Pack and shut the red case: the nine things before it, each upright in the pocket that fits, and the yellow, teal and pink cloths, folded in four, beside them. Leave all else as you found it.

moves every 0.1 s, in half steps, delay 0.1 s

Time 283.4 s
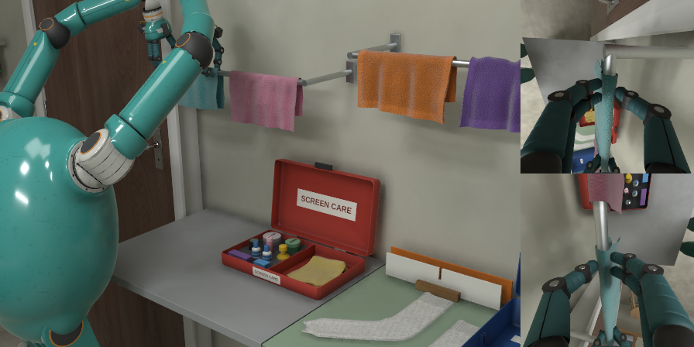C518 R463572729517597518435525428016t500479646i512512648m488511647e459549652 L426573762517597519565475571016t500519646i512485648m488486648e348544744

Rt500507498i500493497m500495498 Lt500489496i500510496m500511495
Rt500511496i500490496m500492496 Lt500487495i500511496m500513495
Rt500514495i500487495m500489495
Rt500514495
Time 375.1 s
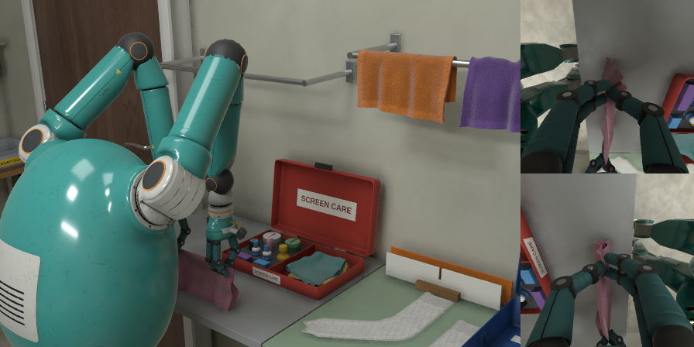C518 R472682628500600499433500426000t500492643i512504646m488503645e481550614 L436681662500600500568500574000t500508644i512497645m488495646e421550667

R514520515e547528499 L512522514
R514520515e548532498 L513520516
R515518517e545530495 L515516517
R513518516e544530494 L514520515
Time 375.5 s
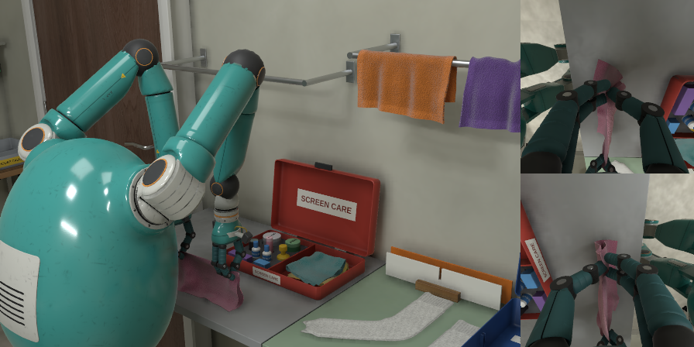C518 R475686631501600499433500426000t500492643i512504646m488503645e490556614 L439685665500600500568500574000t500508644i512497645m488495646e423554671

R515516517e542528490 L515518517
R514520515e543536492 L514520515
R515520517e543538492 L514518515
R515518517e540538491 L515518517
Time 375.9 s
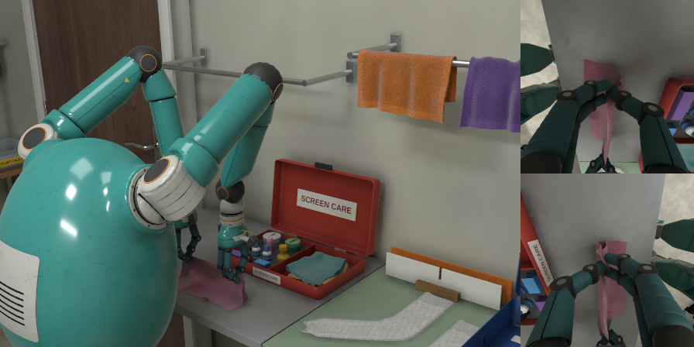C518 R478690634501600499433500426000t500492643i512504646m488503645e500564613 L442690668500600500568500574000t500508644i512497645m488495646e424559675

R513518516e538536490 L515518517e498524528
R514516518e534536487 L515516517e496524527
R515518517e532536488 L514518518500498500500e495526530
R514520515e532538488 L514520515e493530535
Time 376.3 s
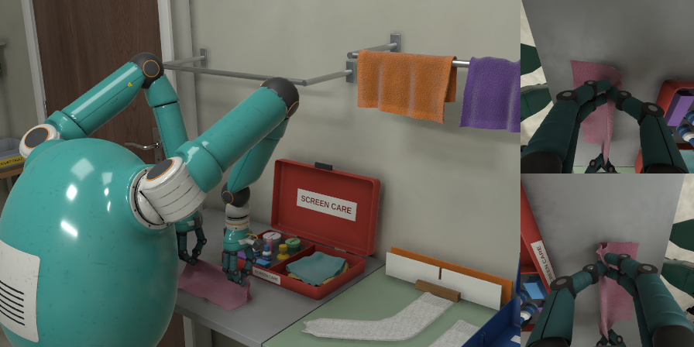C518 R482694638501600499432500426000t500492643i512504646m488503645e508572611 L445693672500600500568500574000t500508644i512497645m488495646e424564681

R514520515501500502500e532540488 L514520515e490532539
R515516517e527538486 L516516519502500499500e485530537
R515518517e523540488 L515518517e485534537
R514518518e513532495 L515518517e484534535
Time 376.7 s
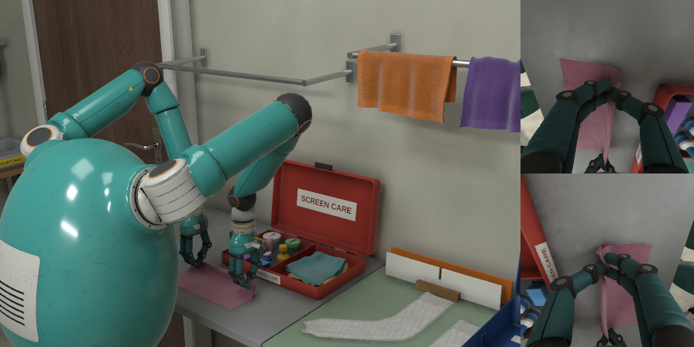C518 R485698642500600499433500426000t500492643i512504646m488503645e515581608 L448698676500600500567500574000t500508644i512497645m488495646e421571689

R513520516 L513520516e486536534
R514516515 L514516518e487532527
R514516515 L513514516e490528521
R511510512 L511510512e490522516
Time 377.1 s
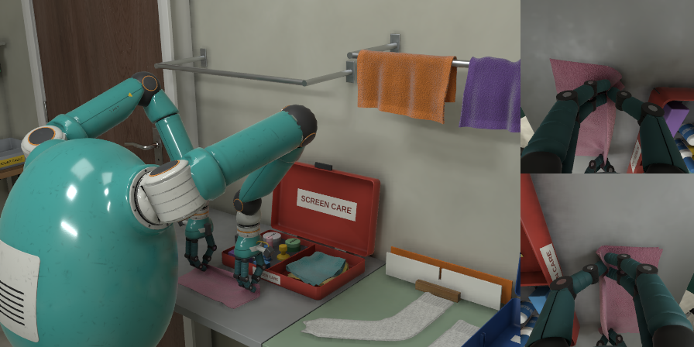C518 R488702645500600499433500426000t500492643i512504646m488503645e517586608 L451701679500600500567500574000t500508644i512497645m488495646e418579696

R505510506 L505510506e494520514
L504502504
hold
hold
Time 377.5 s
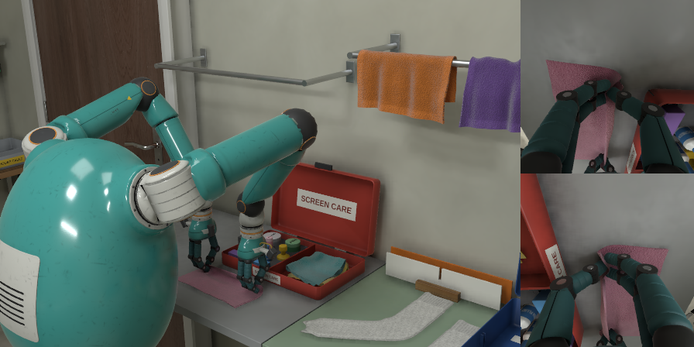C518 R490704647500600499433500426000t500492643i512504646m488503645e517588608 L453703681500600500568500574000t500508644i512497645m488495646e417583699

hold
hold
Rt500516492i500486492m500488493 Lt500484492i500513494m500513493
R503500501t500508497i500495496m500496497 L501500502t500492497i500504497m500505497e491510509
R504500503t500499501i500504500m500506501 L503500501t500501501i500495500m500496500e487514513
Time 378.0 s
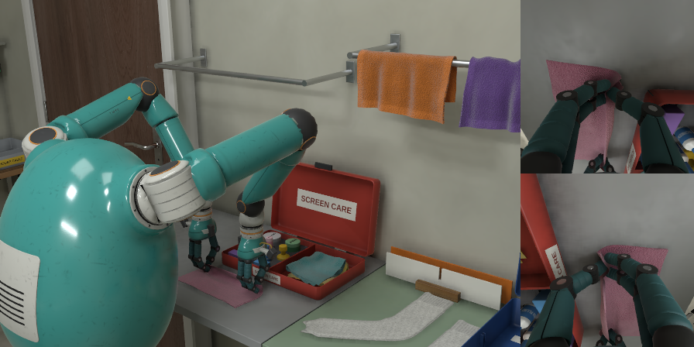C518 R490704647500600500433500426000t500492643i512504646m488503645e517588608 L453703681500600500568500574000t500508644i512497645m488495646e417583699

R504498503t500494502i500508500m500510501 L504500503t500506502i500491501m500492501e488512513
R502498504t500491502i500510500m500512501 L501500502t500509502i500489501m500490501
R502496504t500493502i500507501m500507501 L503496501i500492501m500493500
R503492505t500494501i500507501m500506501 L504492503500498500500t500506500i500493500m500494500
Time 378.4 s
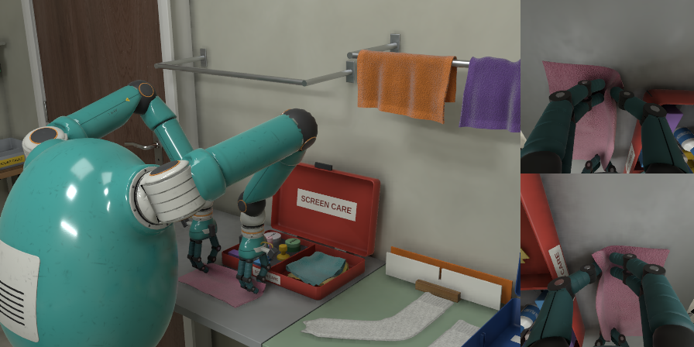C518 R490704648500600499433500426010t500486645i512513646m488513646e517588608 L453703681500600500568500574010t500514646i512487646m488487647e414585702

R504490503t500496500m500504500 L504490503i500496500
R504488503t500496500i500504500m500504500 L504486503t500504500i500496500m500496500
R501484502i500503500m500503500 L502484504t500503500i500497500m500496500
R501480502t500498500i500503500m500503500 L501480502
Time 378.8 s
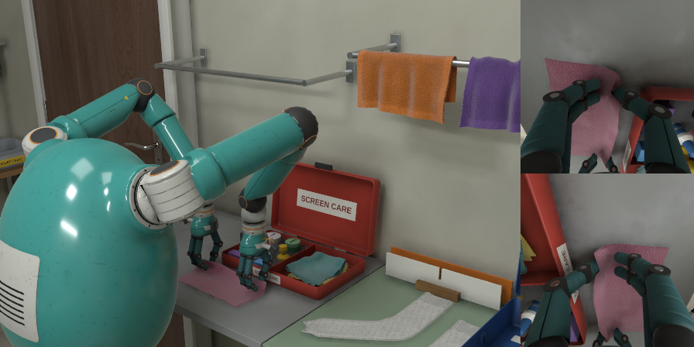C518 R491701648500600500433500426020t500481646i512518647m488518647e518587607 L454701682500600500567500574021t500520646i512482646m488482646e414584702

R500476500t500498500m500503500 L500476500t500502500i500498500
R500474500t500498500i500502500 L500474500
R500474500t500498500 L500474500i500498500m500499500
R500480500 L500480500t500501500m500499500
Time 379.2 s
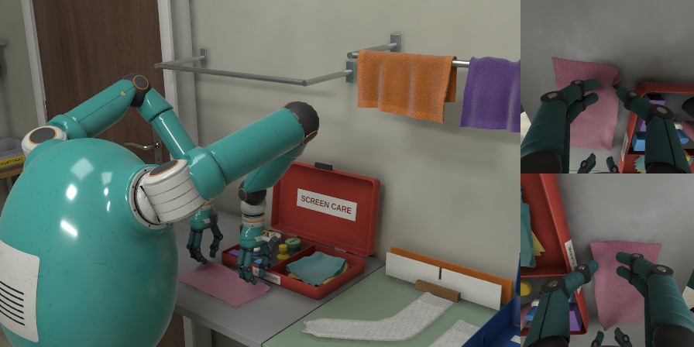C518 R491696648500600500433500426025t500478646i512521647m488521647e518584605 L454695682500600500567500574025t500522646i512480646m488480646e411580702

R500486500 L500486500
hold
R500498500
L500500500
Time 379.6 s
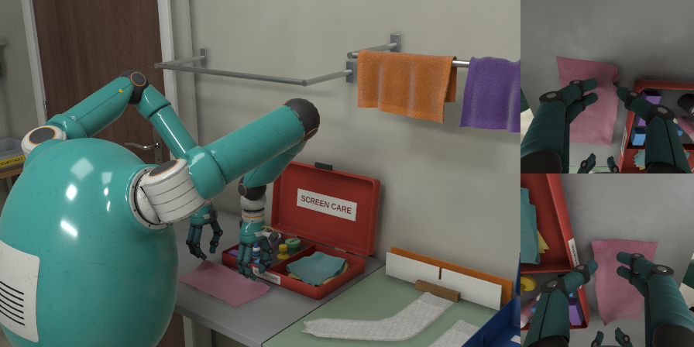C518 R491693648500600500433500426027t500477646i512521647m488521647e518582604 L454693682500600500567500574027t500523646i512478646m488479647e410578702

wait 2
R496496497500504500500i500501500 L503496501500506500500m500499500
R488494495500510500500t500499500m500501500 L505494502500512500500t500501500i500499500
R479488490503520501500i500501500e490480503 L511488504500520500500m500499500
R471484488503526501500t500498500i500502500m500502500 L513484504497526499500t500502500i500498500m500498500
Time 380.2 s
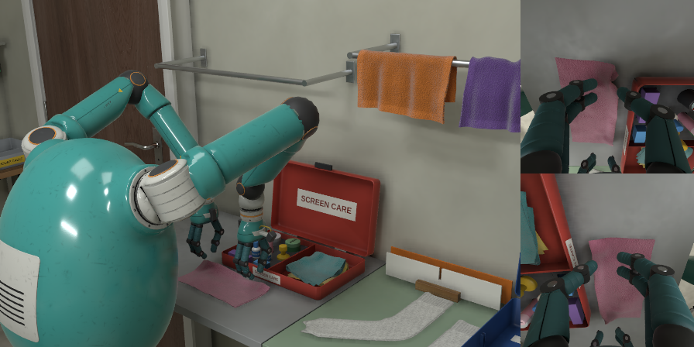C518 R489692648500600500429500430028t500477646i512522647m488522647e518581604 L455692682500600500571500570028t500523646i512478646m488478647e410578702

R469482487501530502500 L517482503497530499500
R466484486501532502500t500498500i500502500m500502500 L517484503499532498500t500502500m500498500
R465486489501534502500 L518486500500534500500i500499500
R467490492500534500500i500501500 L518488495500534500500i500499500m500499500
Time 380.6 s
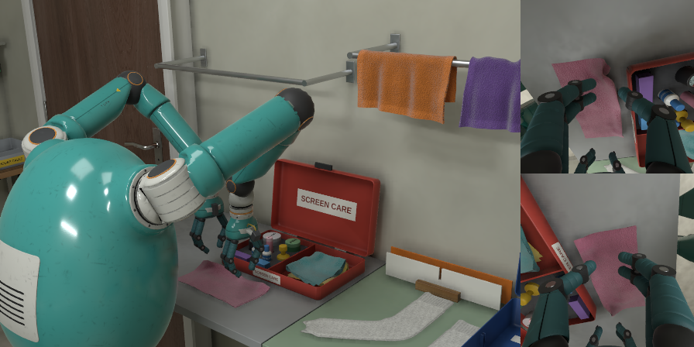C518 R482689645499600502414500448031t500475646i512524647m488524647e516576605 L459688683501600499586500552031t500525646i512476646m488476647e408578703

R470494497500532500500m500501500 L516492492500532500500t500501500
R470496499500532500500t500499500i500501500m500501500e480488517 L517496489500532500500t500501500i500499500m500499500
R473498500500534500500e480488517 L516498487500534500500i500499500
R473498500500534500500t500499500i500501500m500501500e481492516 L517498485499534498500t500501500i500499500m500499500
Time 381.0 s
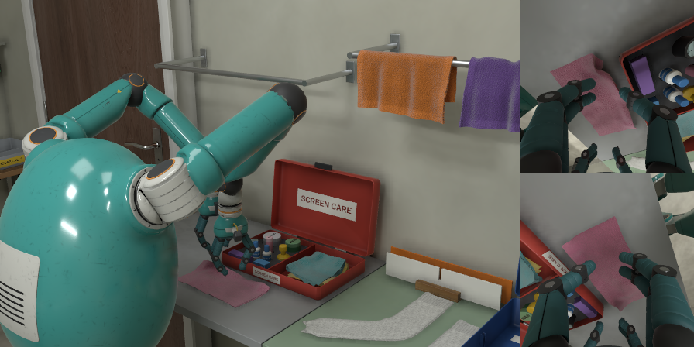C518 R476687644500600502404500471033t500474646i512525647m488525647e512573608 L463687681500600498596501528033t500526646i512475646m488475647e409580703

R471500501501532502500e482496518 L516502483499532498500i500499500m500499500
R470500502501532502500t500499500i500501500m500502500e482496518 L517500485500532500500t500501500i500499500m500499500
R471500501500534500500 L515500486500532500500i500499500m500499500
R472500503502534499500t500499500i500502500 L517500485500532500500t500501500i500498500m500499500
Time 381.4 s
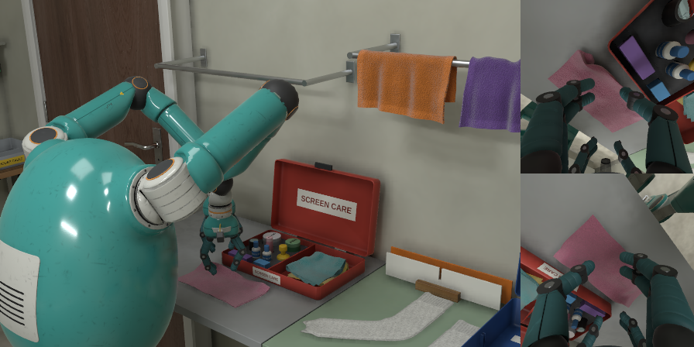C518 R469687644500600502400500496035t500473646i512526647m488526647e507572612 L466687678500600498600500504035t500527646i512474647m488474647e412582702

R473502505500534500500 L514502484500534500500i500499500m500499500
R477504507500532500500 L512504483500534500500
R482504509501532502500 L512504483500532500500
R485506510501534502500 L512506483501532502500
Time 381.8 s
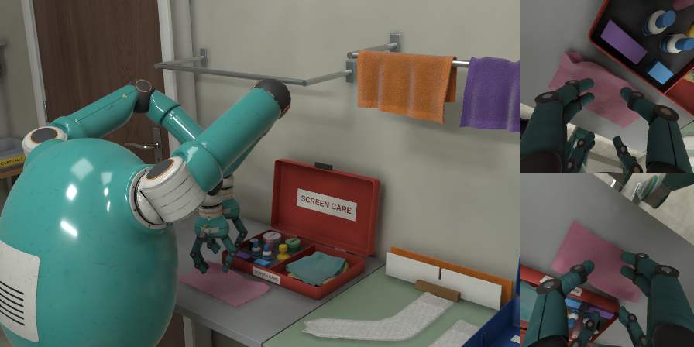C518 R464688646501600503402500521037t500473646i512527647m488527647e503572616 L469687674499600498598500478037t500528646i512473647m488473647e415584701

R488506511501534502500 L510506484501532502500
R488508513501532502500e487504513 L510506484501534502500
R491508513501532502500 L508506485501534502500
R492508515501532502500 L507508483501532502500
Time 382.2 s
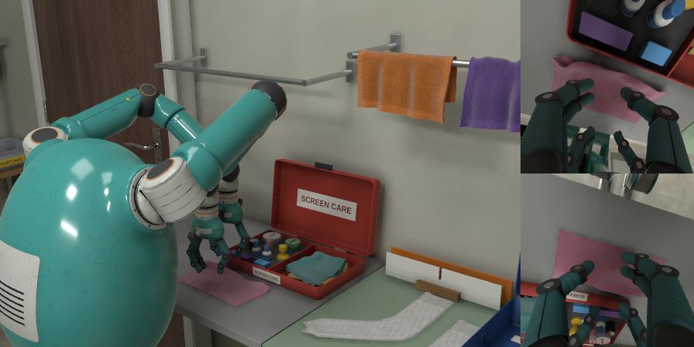C518 R461689648500600503411499545037t500472646i512527647m488527647e501574618 L471688671497600499589502454037t500528646i512473647m488473647e418587699

R491508513501532502500 L507510483501530502500
R493508513501530502500 L508508485501528502500
R496506511501522502500 L505506488500522500500
R496504506501514502500 L501504493500514500500
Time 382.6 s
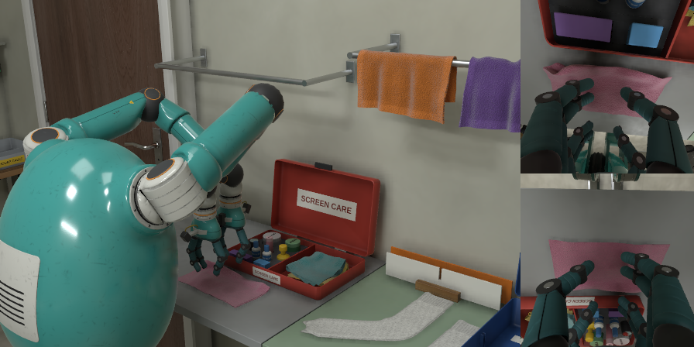C518 R460691651500600504423497564037t500472646i512527647m488527647e499576621 L473690667496600500577503436037t500528646i512473647m488473647e421590697

L500502496500508500500
R498500501500502500500
hold
hold
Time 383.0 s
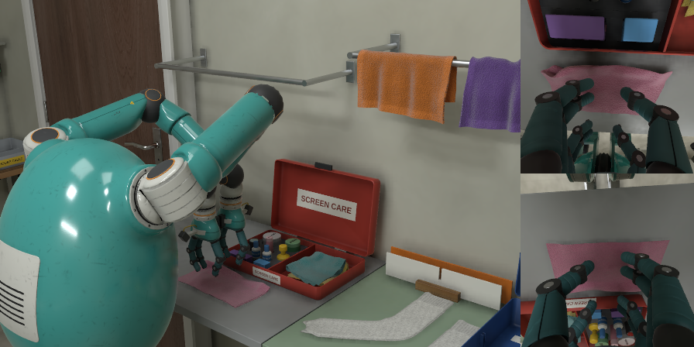C518 R459691652499600504426497567037t500472646i512527647m488527647e499576621 L473691666496600500573503432037t500528646i512473647m488473647e422590697

hold
R501504502 L501504502
R501508502t500499500 L501508502t500501500i500499500m500499500
R501516502500502500500 L501516502500502500500
R500522504500504500500m500501500 L499522503e506508495
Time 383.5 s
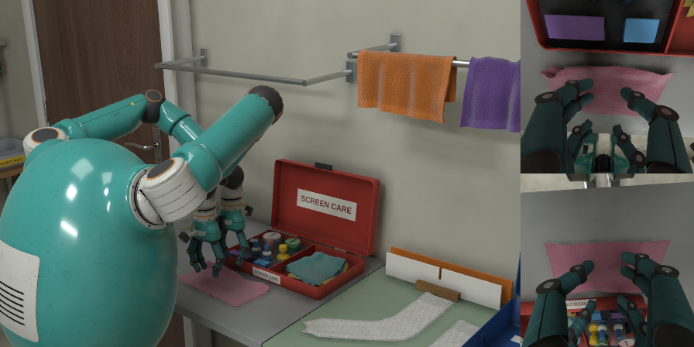C518 R459692652499600504426497568038t500472646i512527647m488527647e499577621 L473691667496600500573503432037t500528646i512473647m488473647e422591697

R500524504500504500500 L499526503500504500500
R500524504500504500500 L501524502
R500528504500504500500e491518513 L501526502500504500500
R500526504500504500500 L501526502
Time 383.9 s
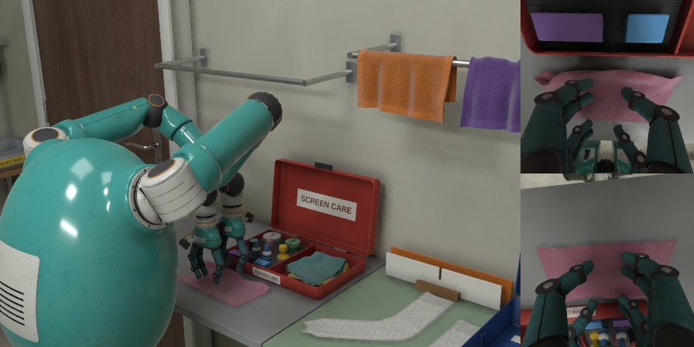C518 R459697653500600504428497570039t500472646i512527647m488528647e498581623 L473697667496600500572503430039t500529646i512472647m488473647e423594696

R499524503 L501526502
R501524502 L501522502
R500518500 L500516500
R500510500 L500512500
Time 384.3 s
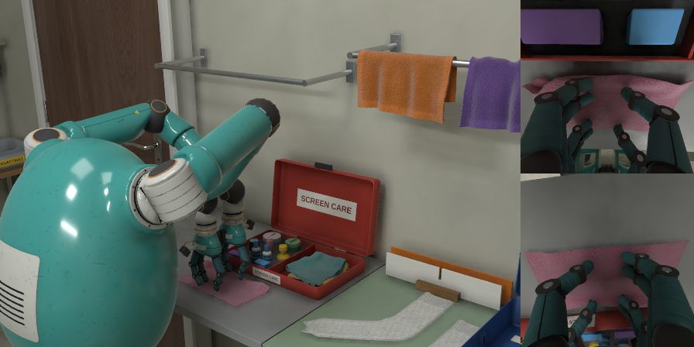C518 R459703653500600503430497571039t500472646i512527647m488528647e497585626 L473702668496600500571503429039t500529646i512472647m488473647e424598696

R500504500 L500506500
hold
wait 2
R498504501 L500504500
R498506501 L500506500
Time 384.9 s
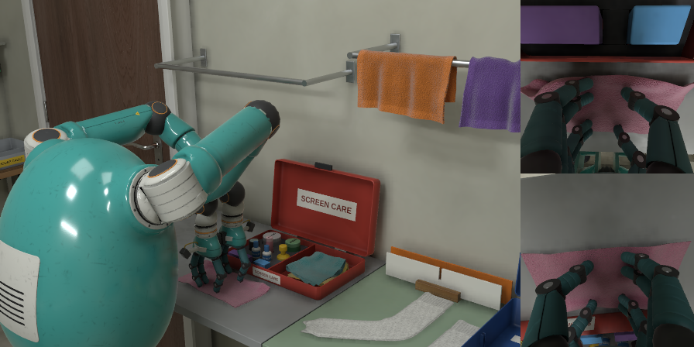C518 R459704654500600504430497571039t500472646i512527647m488528647e497586626 L473704668496600500571503429039t500529646i512472647m488473647e425599696

R500506500 L498508501
R500506500 L500508500
Rt500499500i500501500 L500510500
R500506500m500501500 Lt500501500
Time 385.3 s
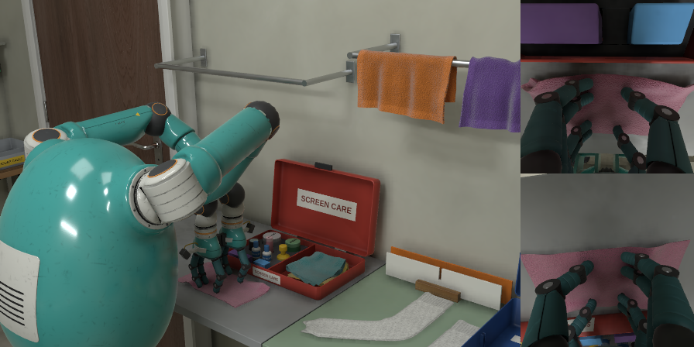C518 R459705654500600504430497571038t500472646i512527647m488527647e497587626 L473705667496600500571503430039t500528645i512472647m488473647e425599696

hold
Rt500499500i500501500
Rm500501500 Lt500502501
Rm500502500
Rt500503500i500497500m500496500 Lt500498501i500504500m500504500
Rt500504500i500496500 L498506501t500496501i500505500m500505500
Ri500496500m500495500 Lm500505500
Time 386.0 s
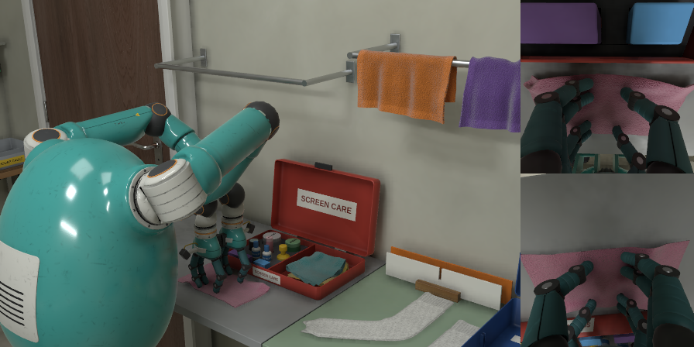C518 R459705654500600504430497571037t500472645i512526646m488526646e497587626 L473705667497600500571502429036t500527645i512474646m488474647e425600696

Rt500504500i500496500m500495500 Lt500495500i500505500m500505500
Rt500504500i500496500m500495500 L497506504t500495500i500504500m500505500
Rt500504500i500496500m500495500 Lt500495500i500504500m500505500
Rt500504500i500496500m500495500 Lt500495500i500504500m500505500
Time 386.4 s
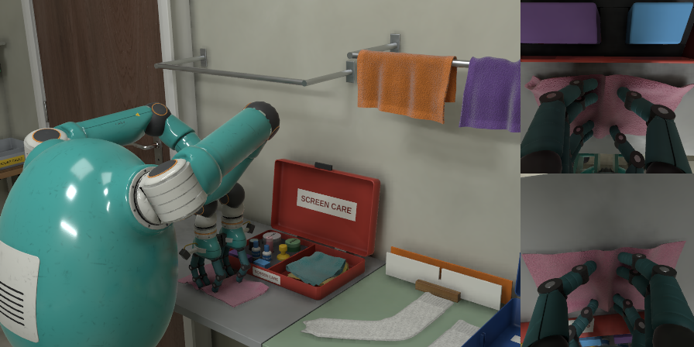C518 R459705654500600504430497571029t500476645i512523646m488521646e497587626 L473705667497600500571502429027t500523645i512478646m488479647e425600696

Ri500496500m500495500 Lt500496500i500504500m500505500
Rt500504501i500496501m500495500 Lt500496500i500504500m500505500
R502506499m500495500 Lt500496500i500504500m500505500
Rt500504501i500496501m500495500 Lt500496501i500504501m500505500
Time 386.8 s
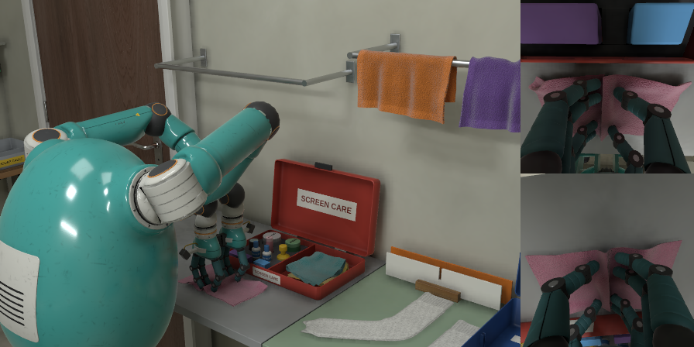C518 R459705654500600504430497571020t500480645i512518646m488515647e497587626 L473705667497600500571502429017t500517645i512483646m488484647e425600696

Rt500505500i500495500m500495500 L498506501t500496501i500504501m500505500
Rt500505500i500495500m500495500 Lt500496500i500505500m500505500
R502506499t500505500i500495500m500495500 L498508501t500495500i500506500m500506500
Rt500504500m500495500 Lt500499500i500506500m500506500
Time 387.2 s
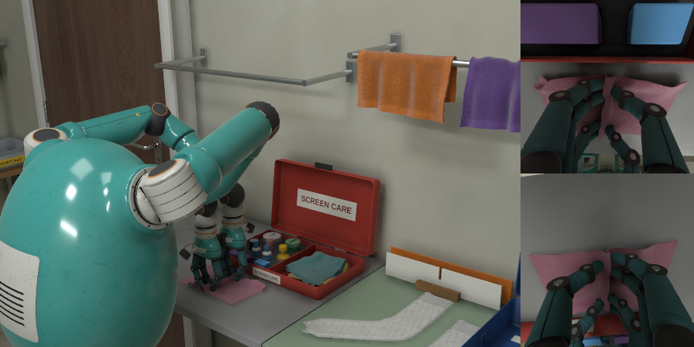C518 R459705654500600504430497571008t500486645i512513646m488509647e497587626 L473705667497600500571503430008t500513646i512488647m488489647e425600696

Rt500505500i500496500m500494499 Li500506500m500507499
Rt500505500i500496500m500494499 L498508501i500507499m500502499
Rt500500499i500495500m500494500 L498506501i500507499
R500506500t500499499i500495500 Lt500493497i500505497m500507497
Ri500494500m500494499 L500506500t500485493i500511494m500514494
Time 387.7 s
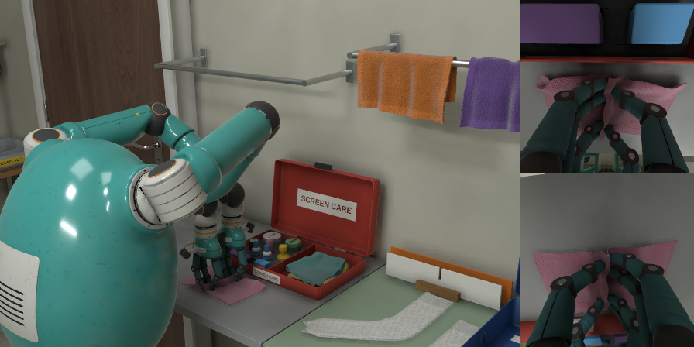C518 R459705654500600504430497571003t500488646i512511647m488506647e497587626 L473704668496600500571503430006t500514646i512492648m488490648e425599696

Rt500501500i500494500 Lt500478489i500516492m500519492
Rt500501500i500494500 Lt500478489i500517492m500518492
R503506496t500509496i500494497m500492496 L501506502
Rt500518492i500488494m500485493 Lt500481490
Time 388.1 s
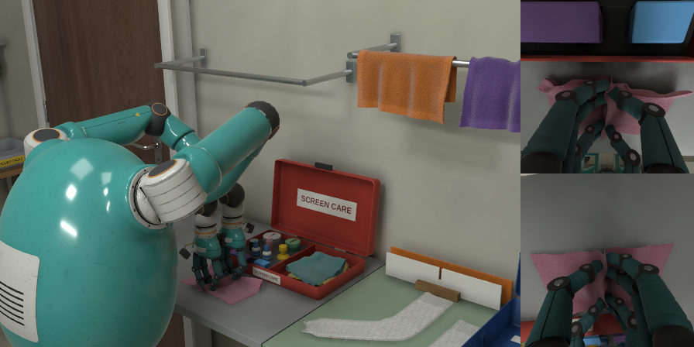C518 R459705654500600504430497571003t500485646i512507647m488503648e497587626 L473705667496600500571503429000t500510644i512496645m488494646e425599696

Rt500525487i500483490m500480489
Rt500524488i500484491
hold
R499506498
hold
L501508502
R499508498
L501506502
hold
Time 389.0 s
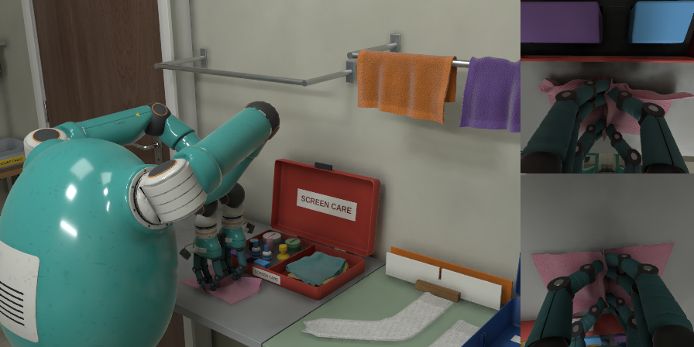C518 R459705654500600504430497571000t500486645i512505646m488502647e497587626 L473705667496600500571503429000t500509644i512496645m488494646e425600696

R499506498
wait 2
R499504498 L501504502
R499502498 L501500502
R498496496 L501494502
R498488496 L501488502502502499500
R496480497 L501478502
R496474497 L501470502499500498500
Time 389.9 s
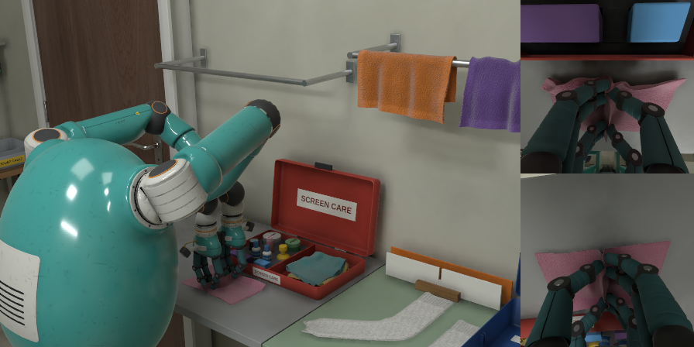C518 R459703654500600504430497571000t500486645i512504646m488502647e497586626 L473703667496600501570503429000t500509644i512496645m488495646e425598696

R498470496 L501468502
R498468496499498498500 L504466503499498498500
R498468496 L503464501499496498500
R498466496498496501500 L501462502
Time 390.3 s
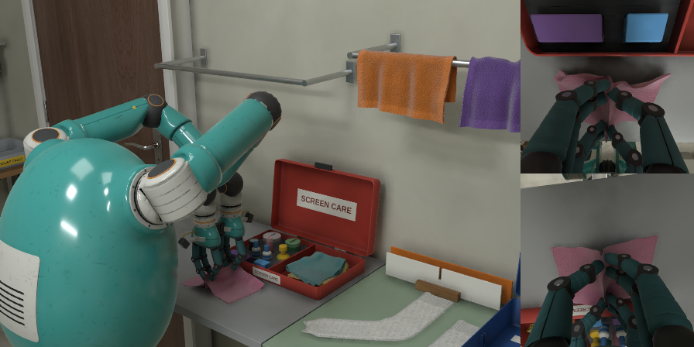C518 R459696654501600504429498570000t500486645i512504646m488502647e498581624 L473696667497600500571502429000t500509644i512496645m488495646e423594697

R500466496497496499500e501472488 L501462502498498501500
R498466496e495472491 L501464502497498499500m500516491
R498466496499498498500e499474489 L501464502497496499500
R498466496e502476486 L499462503
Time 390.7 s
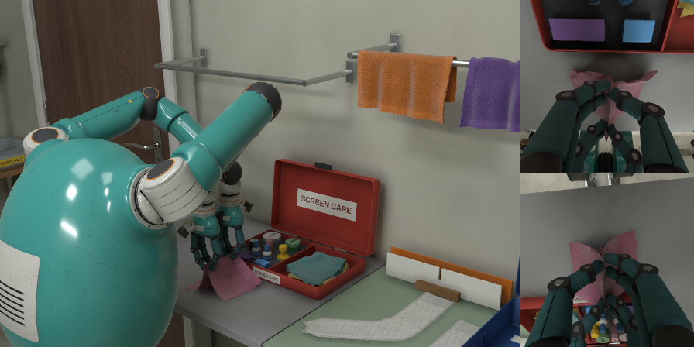C518 R459688653501600503428499569000t500486645i512504646m488502647e498575621 L472688667498600499572501431000t500509644i512496645m488495646e420589698

R499466494498498501500e503478485 L499462503500498500500
R500466496500494500500 L499462503499496498500
R501472493497486499500 L496470502497486499500
R503474492499478498500 L495472503500478500500
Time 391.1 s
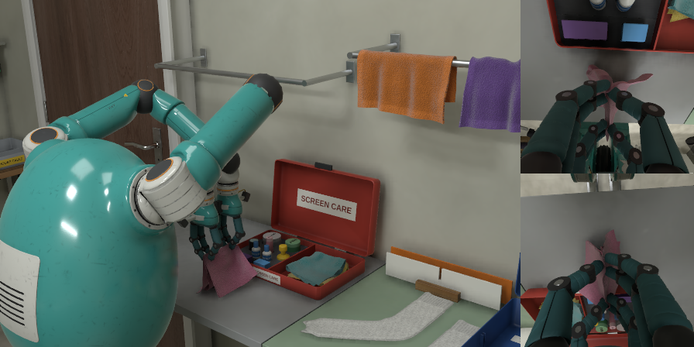C518 R459681652502600503425499566000t500486645i512504646m488502647e499570618 L472681667498600498574500433000t500509644i512496645m488495646e418584699

R504476491500474500500 L492474502500472500500
R506478490500470500500 L492474502500470500500
R506478490498468501500 L490476503500468500500e487472497
R506478490498468501500i500485492 L489478501500468500500
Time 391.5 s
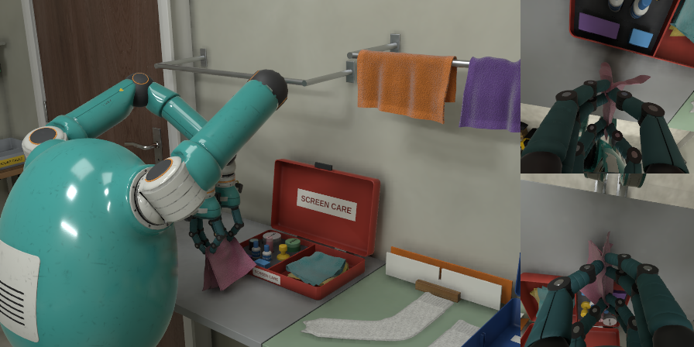C518 R460676651502600504415499552000t500486645i512504646m488502647e502567614 L470676667498600498585500447000t500509644i512496645m488496646e415579699

R506480490500470500500 L487478500500468500500
R506482490500470500500 L487480500498468501500
R506482490500468500500e509490482 L487482500498470501500
R506486490500468500500 L487486497500470500500
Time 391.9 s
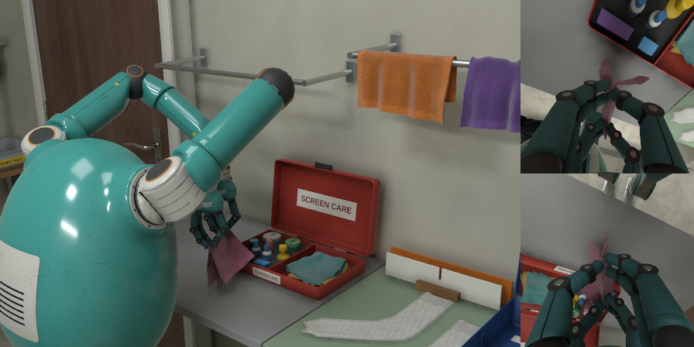C518 R462671649500600504404499528000t500486645i512504646m488502647e505565609 L467670667499600497596500472000t500509644i512496645m488496646e412574699

R507490492499470498500 L487490497500468500500
R508496494499470498500 L487494497500468500500
R507496496500470500500 L487494496500470500500
R506496495498470501500 L486496494498470501500
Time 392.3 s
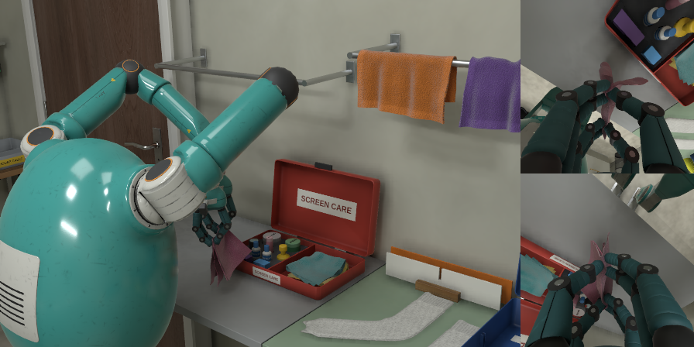C518 R463669647500600504400500504000t500486645i512504646m488502647e507565606 L464668667500600497600500496000t500509644i512496645m488496646e410570699

R506496495500470500500 L486496494498470501500
R506498495500468500500 L486496494500470500500e497480490
R507498496500468500500e507502492 L487496493500470500500
R507498496500470500500e507502492 L487498493500470500500
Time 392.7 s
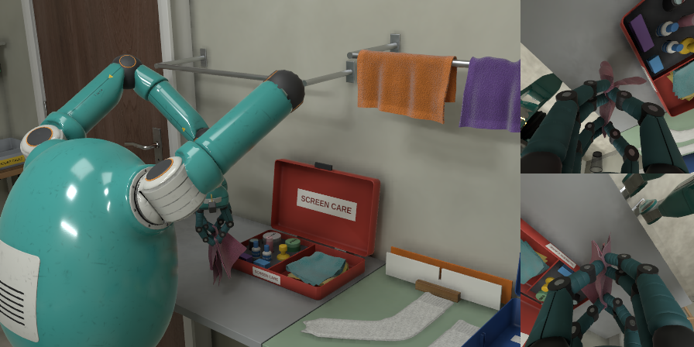C518 R465668646499600503402500481000t500487645i512504646m488502647e510566604 L461667665501600497598500519000t500509644i512496645m488496646e408567697

R506498499500470500500e507502492 L487498493500468500500
R506502499498470501500 L487500491498468501500
R507498501500468500500 L488498490498470501500
R504500500500468500500 L487500491500470500500
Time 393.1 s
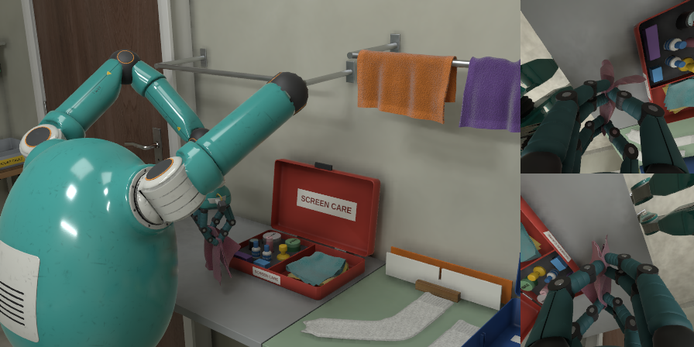C518 R466668646498600503409499459000t500487645i512504646m488502647e512567602 L459667663501600497591500542000t500509644i512496645m488496646e407563695

R504500500500470500500 L488500490500470500500
R505500502500470500500 L488500490500470500500
R505500502500472500500 L488500490500472500500
R505500502500474500500e502502499 L489498492500474500500
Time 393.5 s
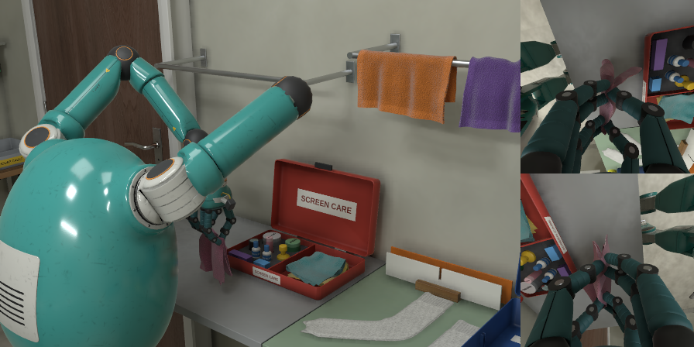C518 R467668646498600502421499438000t500487645i512504646m488501647e514569601 L456667661502600498579500561000t500509644i512496645m488496646e407560693

R504500503500478500500 L492500493498478501500
R504500503500484500500 L495500494498484501500
R503500501500490500500 L496500496500490500500
R502500499500494500500 L496500497500494500500
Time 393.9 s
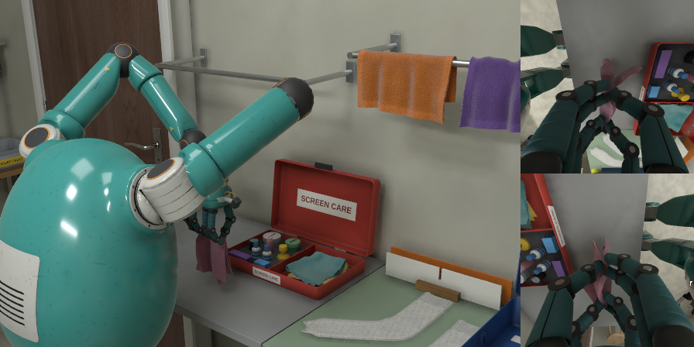C518 R468668646497600502431499428000t500487645i512504646m488501647e515570601 L454667660502600497569500572000t500509644i512496645m488496646e407558692

L499500498500496500500
L500500500
hold
hold
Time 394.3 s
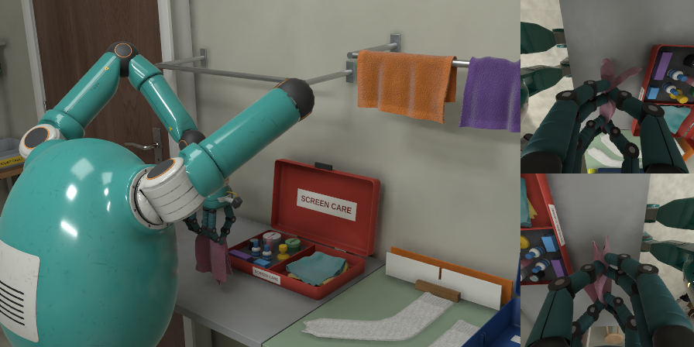C518 R468668646497600502432499426000t500487645i512504645m488501647e515570601 L454667660502600498567500574000t500509644i512496645m488496646e408557691

hold
hold
hold
hold
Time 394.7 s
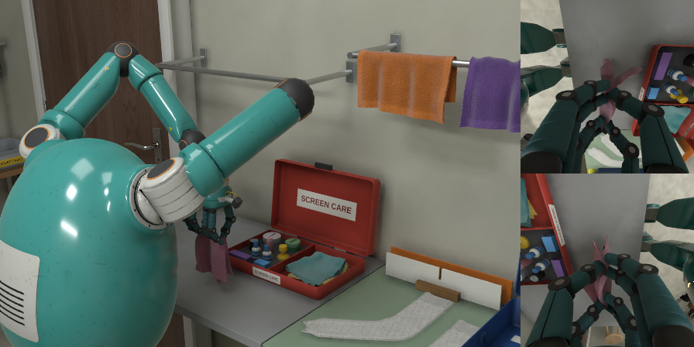C518 R468668646497600502432499426000t500487645i512504645m488501647e515570601 L454667660502600498567500574000t500509644i512496645m488496646e408557691

hold
hold
hold
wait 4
B500498500
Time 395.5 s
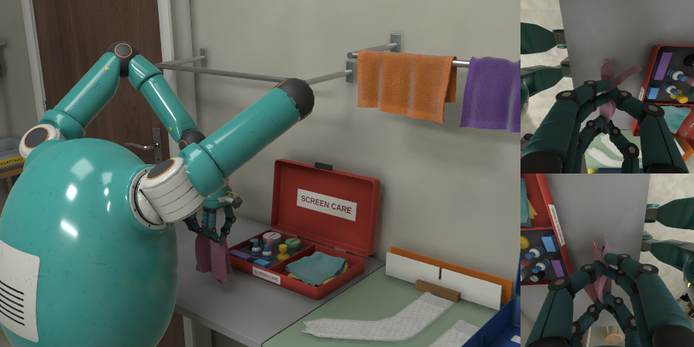C518 R468668646497600502432499426000t500487645i512504645m488501647e515570601 L454667660502600498567500574000t500509644i512496645m488496646e408557691

B501494500
B503489500
B505483499
B506477499
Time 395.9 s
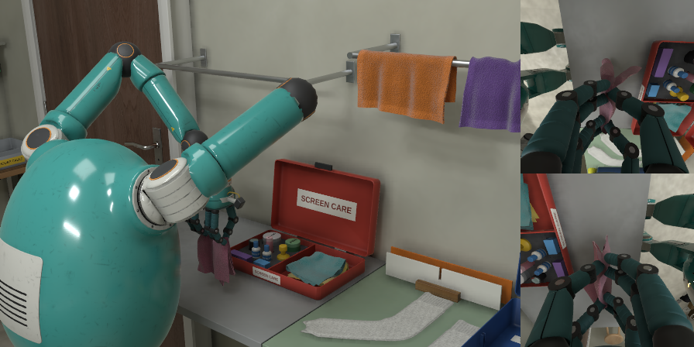C518 R470668645497600502432499426000t500487645i512504645m488501647e517570600 L456667659503600498567500574000t500509644i512496645m488496646e410557690

B507473499
B508470499
R500500500 B509467499
B510465499
